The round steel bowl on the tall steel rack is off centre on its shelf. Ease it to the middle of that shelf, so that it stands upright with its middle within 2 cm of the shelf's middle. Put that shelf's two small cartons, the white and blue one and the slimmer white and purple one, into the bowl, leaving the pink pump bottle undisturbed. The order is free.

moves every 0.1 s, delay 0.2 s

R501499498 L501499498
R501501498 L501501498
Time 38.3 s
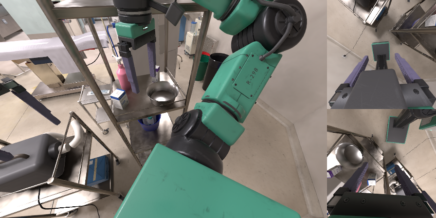C549 R486548319500600500454500411080e552516316 L429555278500600500546500589080e426512205

R501506498e499507500 L500506498e500507500
R500513498e499514500 L500513498e500515500
R500519499e499519500 L500519499e500520500
R500524499e500522501 L500524499e499522500
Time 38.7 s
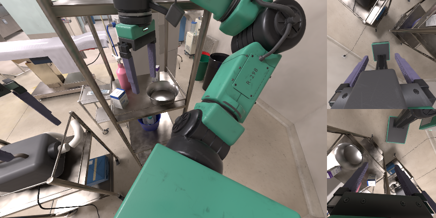C549 R486548319500600500454500411080e552516316 L429555278500600500546500589080e426512205

R501525499e501524502 L501525498e498523500
R501522498e500522501 L501522498e499522500
R501519498e500520500 L501519498e500521500
R501518498e499520500 L501519498e500520501
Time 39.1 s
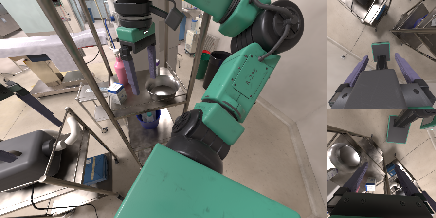C549 R486550319500600500454500411080e553517316 L429556278500600500546500589080e425513205

R501519498e499520500 L500519498e500520501
R500519498e499520500 L500519499e500520501
R500518498e499519500 L501519499e500520501
R501519498e500519500 L501519498e500520500
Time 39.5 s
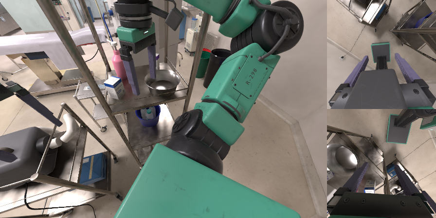C549 R486549319500600500454500411080e553517317 L429556278500600500546500589080e425513205

R501518499e500519500 L500518498e500520500
R501518499e499519500 L500518498e500520500
R500517498e499519499 L501518498e501520501
R500514498e498517498 L501514499e502519501
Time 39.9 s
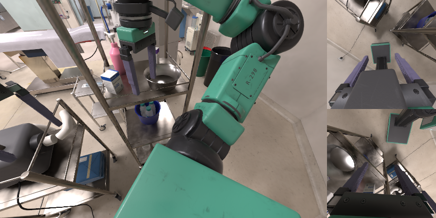C549 R486549319500600500454500411080e553517317 L429556278500600500546500589080e425513205

R501507498e499509498 L500506499e502511501
hold
L501499498
hold
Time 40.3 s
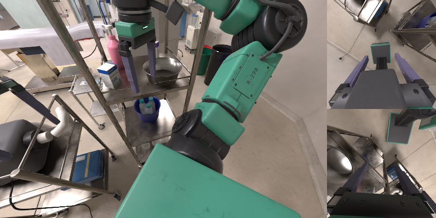C549 R486547319500600500454500411080e553516316 L429554278500600500546500589080e426512205

R500500499
R500500499500500500460
R496499505500506504460
R491499515499515511460
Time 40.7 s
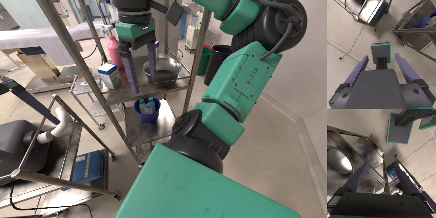C549 R486548319500600500454500411080e552516316 L429554278500600500546500589080e426512205

R489498523496523517460
R489496525494529520460e515523502
R493491523493532521500e519521495
R499486516492533520500e522516487
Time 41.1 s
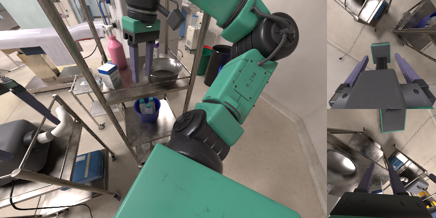C549 R481547328477597498431482430023e557524317 L429554278500600500546500589080e426512205

R508479507492534518500
R518473500492535517500
R526470493493535516500
R531469487494536514500e522513468
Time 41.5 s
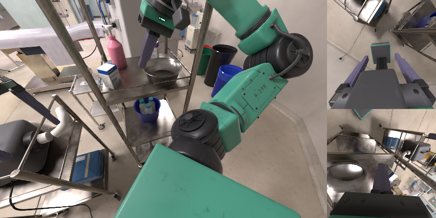C549 R484539333451587505415453475000e568530308 L429554278500600500546500589080e426512205

R528476486494536513500e515520482
R520486488493536513500e510522491 L500500499
R508501492492536513500e506523498
R495516495491536514500e504522500
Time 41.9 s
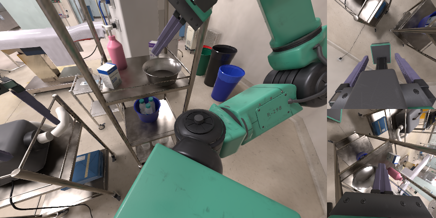C549 R495529328442577527427436525000e575538299 L429554278500600500546500589080e425512206

R485521498490535515500e501515503
R479519501490535516500e498503507
R476507503491535516500e494483510
R474492505491534517500e487463512
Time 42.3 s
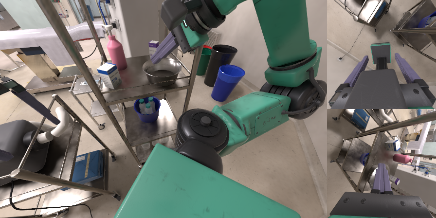C549 R490537328446569548467430564000e575544300 L429554278500600500546500589080e426512206

R477485509491534518500e484455506
R484486515490534518500e483458501
R494493521490534517500e484470504
R503503526490534517500e488481503
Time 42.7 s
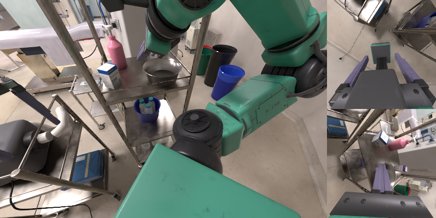C549 R481532333459565564521439576000e569526303 L429555278500600500546500589080e426512206

R509511531490535517500e491491508
R513516533491535517500e491494508
R514520533492535517500
R516523533492535517500
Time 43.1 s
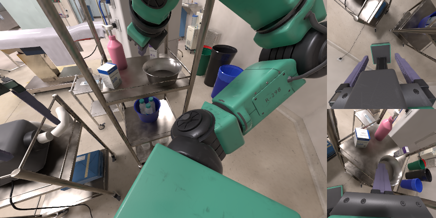C549 R483537346478567570570461559000e564520306 L429554278500600500546500589080e426512206

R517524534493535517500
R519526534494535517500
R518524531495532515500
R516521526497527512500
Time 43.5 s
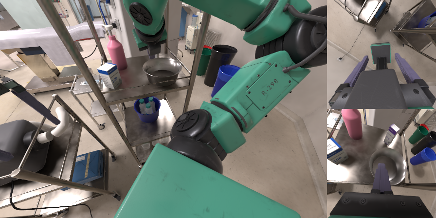C549 R490548361497572569598487517000e562517307 L429554278500600500546500589080e426512206

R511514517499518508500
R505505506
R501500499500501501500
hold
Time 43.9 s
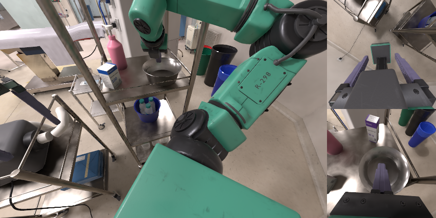C549 R495554370507575566599500490000e559517309 L429555278500600500546500589080e426512205

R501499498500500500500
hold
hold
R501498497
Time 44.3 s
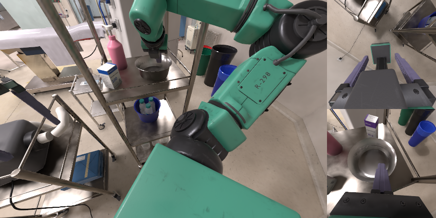C549 R495554370507575566599500490000e559517309 L429554278500600500546500589080e426512205

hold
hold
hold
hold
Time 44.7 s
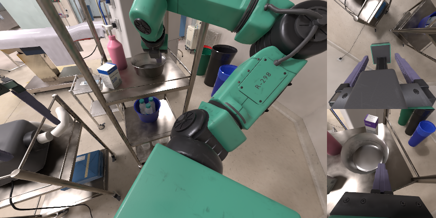C549 R495554369507575566599500490000e560517309 L429554278500600500546500589080e426512205

R490499509499500500500
R479498519498500500500
R473499524498500500500
R471500526498500501500
R472501525
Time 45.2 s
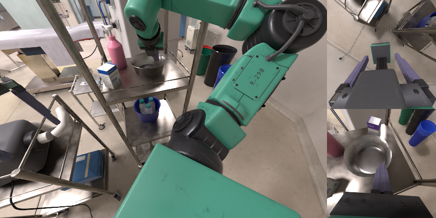C549 R489554375507576564599499490000e551515316 L429554278500600500546500589080e426512206

R474504523499499501500
R479515518
R483527513
R484530510501500501500
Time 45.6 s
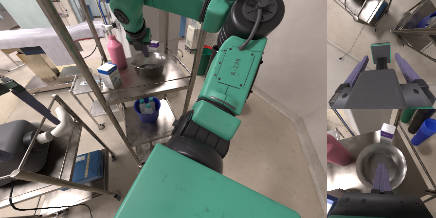C549 R478556386507578562599500490000e540514322 L429555278500600500546500589080e426512205

R482527508
R480517505
R479506503501500500500
R477500502501501500500
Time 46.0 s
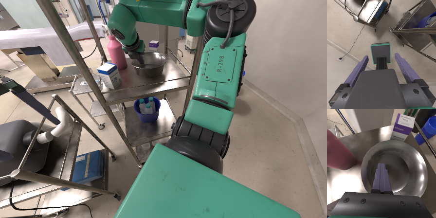C549 R470568390507578562599500489000e531515326 L429554278500600500546500589080e426512205

R476498502
R479499502
R484498501500500501500
R494491500
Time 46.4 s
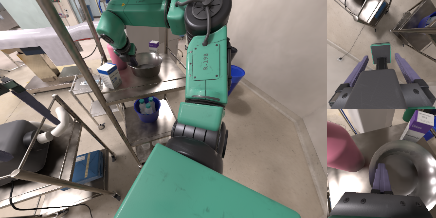C549 R460569392508578562599499488000e520513327 L429554278500600500546500589080e426512205

R503482499501500500500
R509473500504501500500
R509469502507502500500
R506471504508503499500
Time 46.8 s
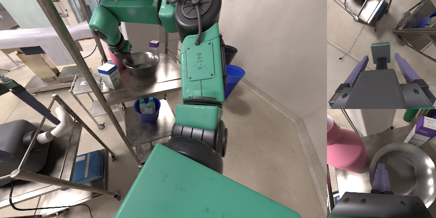C549 R459564393508577563599500487000e520511325 L429555278500600500546500589080e426512205

R504476506508503498500e495497497
R501486504505502499500e497500500
Re498501501
hold
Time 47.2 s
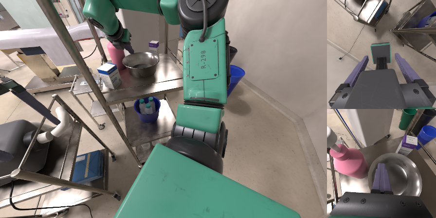C549 R461553395511570571599500484000e520509324 L429554278500600500546500589080e426512205

R502499498
R503499498501500500540
R512502500503503499540
R523503504507505499540
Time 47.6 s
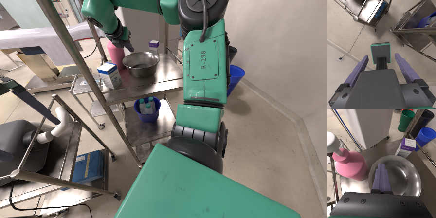C549 R461553395512570571599500483000e520509323 L429554278500600500546500589080e426512205

R531496510510505498540
R536487514512504497538
R536484518513504497500
R533484521513504496500
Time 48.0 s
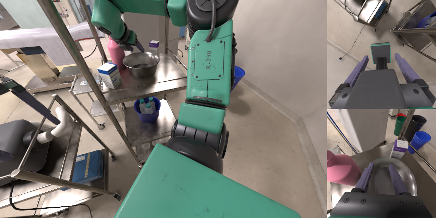C549 R471552399518561577597500478061e528509322 L429554278500600500546500589080e426512205

R527487520511504496500
R520490516509503497500
R511493508
hold
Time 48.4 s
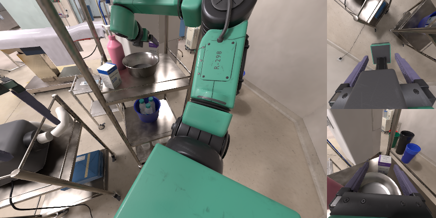C549 R484547408525546586596500473075e532509321 L429554278500600500546500589080e426512205

hold
R501499498
R501501500
R504508509501502500500
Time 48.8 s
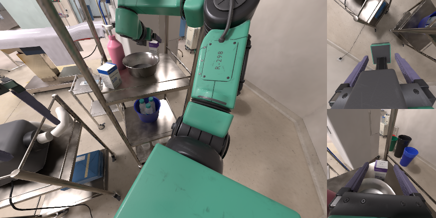C549 R486546409525543587596500472075e532509321 L429554278500600500546500589080e426512205

R507516517
R508520520500501500500
R507520518
R506515513
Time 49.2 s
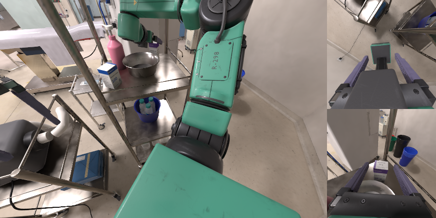C549 R488551415527543586595500470075e530512324 L429554278500600500546500589080e426512205

R504510508
R502504502
hold
hold
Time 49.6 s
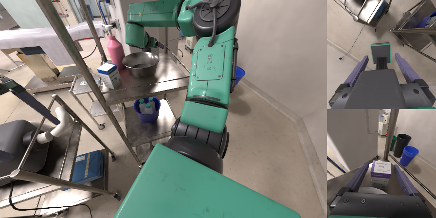C549 R489558421527543586595500470075e529514326 L429554278500600500546500589080e426512205

hold
hold
hold
R500498498
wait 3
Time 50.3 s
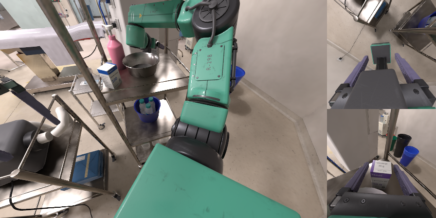C549 R489558421527543586595500470075e529514326 L429554278500600500546500589080e426512205

R501499499500500500467
hold
hold
hold
R499493500500499500500
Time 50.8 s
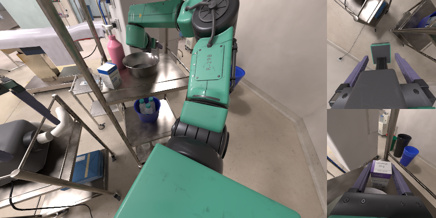C549 R489558421527543586595500470045e529515326 L429554278500600500546500589080e426512205

R497484503500497500500
R493471506501494500500
R490459508501491501500
R486457499500488501500
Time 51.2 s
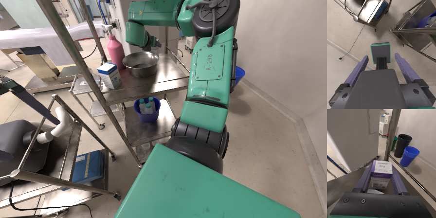C549 R488553422525543587596500473044e530514325 L429554278500600500546500589080e426512205

R481464481500484500500
R475476465501482500500
R472491456501482500500
R471503458500483500500
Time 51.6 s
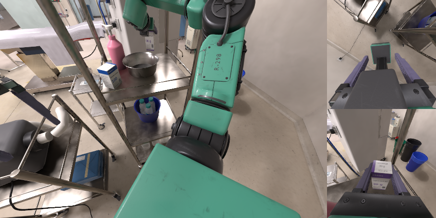C549 R481537419506543590600500493044e537512321 L429554278500600500546500589080e426512205

R473509466499485500500
R480508477499490500500
R491504489
R498500496500499500500
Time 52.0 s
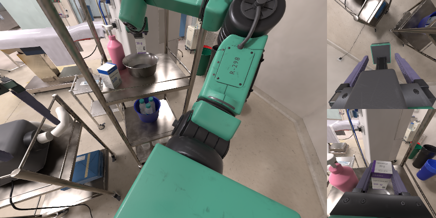C549 R469538403485543589599500516044e544513320 L429554278500600500546500589080e426512206

R501499498
hold
R501507498
R501522498
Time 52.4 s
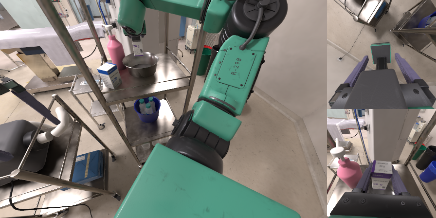C549 R468539402483543589598500518044e544513320 L429554278500600500546500589080e426512205

R501532498
R502533499
R502526498
R501517497
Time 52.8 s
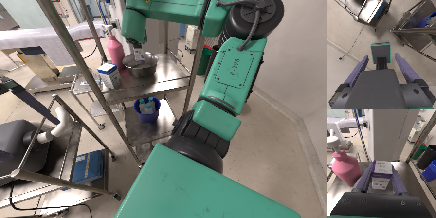C549 R468550402483543589598500518044e544516321 L429554278500600500546500589080e426512205

R501509497
R501503498
hold
hold
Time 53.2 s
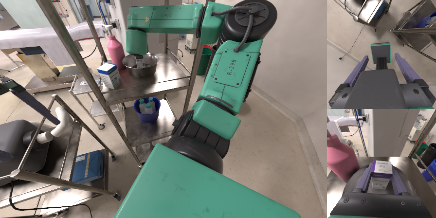C549 R468557402483542589598500518044e544517322 L429554278500600500546500589080e426512205

hold
R501500499500500500536
hold
hold
hold
